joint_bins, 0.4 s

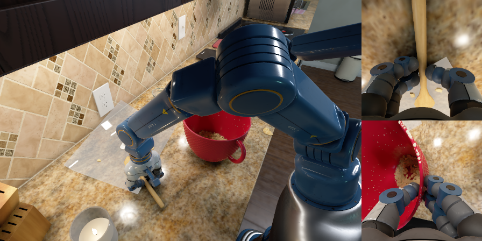R joints -69 65 0 71 25 50 65, 166 430 1058, -31 41 -86, 92 -9 -38, 1, tips 0 -13 116, 15 11 120, -15 11 120. L joints -16 -37 -118 104 -38 43 -109, -177 577 930, 0 0 -100, -93 38 0, 8, tips 0 17 108, 15 -14 111, -16 -14 110. Torso joints 212. Camera -435 306 1491, 65 37 -66, 50 -86 1

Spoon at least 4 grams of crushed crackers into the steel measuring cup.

128 128 128 128 128 128 128 0 128 128 128 128 128 128 128 128 128 128 128 128 128 128 128 128 0 128 127 126 128 129 125 128 129 126 128
